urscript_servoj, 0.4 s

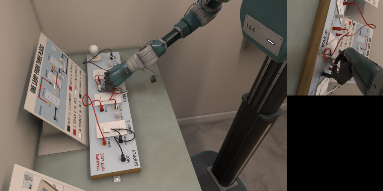R joints -21 41 -8 104 -18 -28 -3, 449 -375 66, 46 -64 -62, 80 59 -2, 1, tips 18 34 106, 19 55 108, 7 45 63, -10 43 56, -22 42 51. Torso joints 899. Base. Camera 609 394 787, -28 -63 -72, -92 39 1
servoj([-0.3693, 0.7205, -0.1406, 1.8116, -0.3076, -0.4930, -0.0467])
rq_move(253)
set_thumb([0.018, 0.034, 0.106])
set_index([0.019, 0.055, 0.108])
set_middle([0.007, 0.045, 0.063])
set_ring([-0.010, 0.043, 0.056])
set_little([-0.022, 0.042, 0.051])
set_torso([0.899])
set_base([0.000, 0.000, 0.0000])

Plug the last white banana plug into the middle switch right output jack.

servoj([-0.3721, 0.7208, -0.1404, 1.8130, -0.3067, -0.4942, -0.0460])
rq_move(255)
set_thumb([0.018, 0.042, 0.103])
set_index([0.021, 0.046, 0.102])
set_middle([0.007, 0.045, 0.062])
set_base([0.000, 0.000, -0.0001])
